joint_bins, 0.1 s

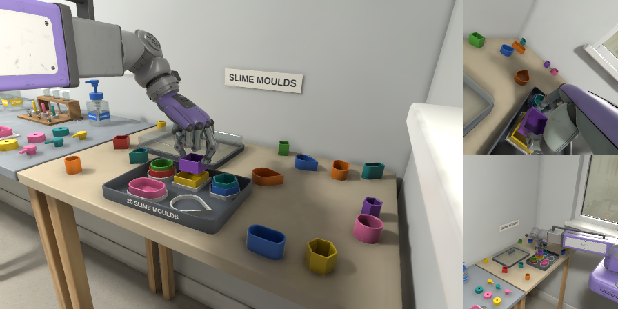R joints -12 87 82 -37 -92 98, 624 4 69, 0 -1 -100, 8 -100 1, 43, tips 16 15 122, 24 72 123, 7 73 123, -8 29 71, -17 31 63. Torso joints 602. Base. Camera 183 -323 293, 82 44 -37, 49 -87 3

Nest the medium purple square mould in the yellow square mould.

128 128 128 128 128 128 76 128 128 128 128 128 128 128 128 128 128 128 128 128 128 128 128 128 128 128
